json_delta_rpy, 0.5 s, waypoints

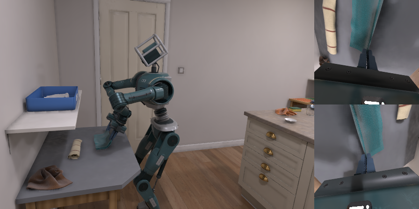R 353 -109 817, 50 1 -87, 87 -2 50, 4. L 353 85 820, 50 0 -87, -87 1 -50, 4. Base. Camera 522 1512 1426, -32 -92 -24, -95 32 4

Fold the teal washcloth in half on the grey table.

{"right": {"position": {"x": -31.7, "y": -0.6, "z": -25.8}, "rotation": {"roll": -0.5, "pitch": -0.1, "yaw": 0.0}, "grip": 0.03}, "left": {"position": {"x": -32.9, "y": 0.4, "z": -25.8}}, "base": {"forward": -0.1, "left": -0.1, "turn_left": 0.0}}
